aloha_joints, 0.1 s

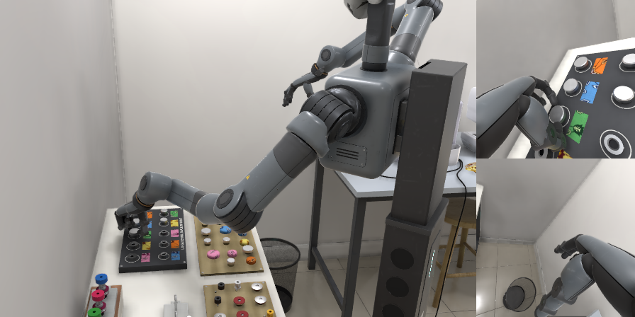R joints 19 140 -52 123 -34 14 156, 444 -413 306, 0 0 -100, 100 0 0, 96, tips 17 -13 122, 29 106 123, 6 107 125, -18 107 121. L joints 23 39 -37 79 21 -49 43, 650 287 23, 0 0 -100, -100 -8 0, 19, tips 16 -21 108, 26 -70 109, 6 -45 63, -14 -43 57. Torso joints 689. Base. Camera -337 1243 818, 50 -78 -37, -84 -54 2
[0.410, 0.673, -0.652, 1.373, 0.367, -0.849, 0.749, 0.20, 0.016, -0.021, 0.108, 0.026, -0.070, 0.109, 0.006, -0.045, 0.063, -0.014, -0.043, 0.057, 0.324, 2.440, -0.909, 2.138, -0.589, 0.246, 2.717, 1.00, 0.017, -0.013, 0.122, 0.029, 0.106, 0.123, 0.006, 0.107, 0.125, -0.018, 0.107, 0.121, 0.689, 0.000, 0.000, 0.000]

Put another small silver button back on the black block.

[0.418, 0.685, -0.668, 1.378, 0.374, -0.848, 0.763, 0.21, 0.017, -0.021, 0.108, 0.026, -0.072, 0.109, 0.006, -0.043, 0.070, -0.014, -0.042, 0.062, 0.323, 2.440, -0.908, 2.138, -0.589, 0.246, 2.718, 1.00, 0.017, -0.013, 0.122, 0.029, 0.106, 0.124, 0.006, 0.107, 0.125, -0.018, 0.107, 0.121, 0.689, 0.000, 0.000, 0.001]
